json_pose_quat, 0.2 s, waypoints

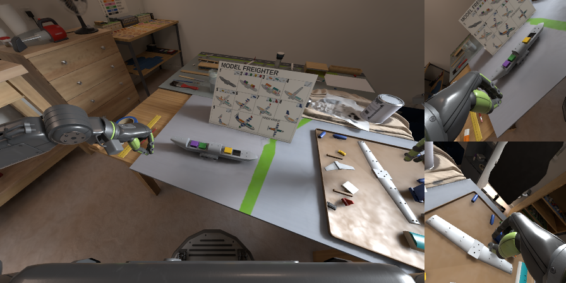R 366 -686 132, -1 1 -100, -14 -99 -1, 4, tips 15 33 124, 15 60 126, 6 44 75, -10 41 66, -21 39 60. L 395 221 142, 0 -1 -100, -84 54 -1, 0, tips 15 -41 124, 24 -49 125, 6 -50 125, -10 -41 61, -21 -40 55. Base. Head 0 49. Camera 98 -1 534, 65 0 -76, 0 -100 0
{"right": {"position": [0.366, -0.686, 0.132], "rotation": [0.004, -0.998, 0.069, 0.003], "gripper": 0.004, "thumb": [0.015, 0.033, 0.124], "index": [0.015, 0.060, 0.126], "middle": [0.006, 0.044, 0.075], "ring": [-0.010, 0.041, 0.066], "little": [-0.021, 0.039, 0.060]}, "left": {"position": [0.395, 0.221, 0.142], "rotation": [0.001, 0.478, -0.878, 0.006], "gripper": 0.000, "thumb": [0.015, -0.041, 0.124], "index": [0.024, -0.049, 0.125], "middle": [0.006, -0.050, 0.125], "ring": [-0.010, -0.041, 0.061], "little": [-0.021, -0.040, 0.055]}, "base": [0.000, 0.000, 0.000], "head": [-0.001, 0.860]}

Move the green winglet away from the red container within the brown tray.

{"right": {"position": [0.332, -0.739, 0.132], "rotation": [0.000, -0.989, 0.149, 0.003], "index": [0.015, 0.061, 0.125], "middle": [0.006, 0.044, 0.074]}, "left": {"rotation": [0.002, 0.478, -0.878, 0.006], "thumb": [0.015, -0.044, 0.123], "index": [0.023, -0.047, 0.124], "middle": [0.006, -0.048, 0.124], "ring": [-0.010, -0.042, 0.061]}}
